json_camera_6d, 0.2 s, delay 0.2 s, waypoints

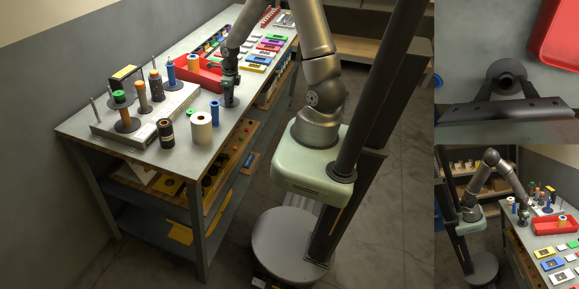R 53 -204 1225, 2 74 67, 30 -64 71, 59. Base. Camera 1546, -1 -74 -67
{"arm": {"position": [0.053, -0.204, 1.225], "rotation": [-0.955, -0.187, 0.232, 0.297, -0.641, 0.707], "gripper": 0.059}, "base": [0.000, 0.000, 0.000]}

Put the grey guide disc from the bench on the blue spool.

{"arm": {"position": [0.052, -0.203, 1.225], "rotation": [-0.957, -0.185, 0.222, 0.289, -0.639, 0.713], "gripper": 0.027}, "base": [0.000, 0.000, 0.000]}
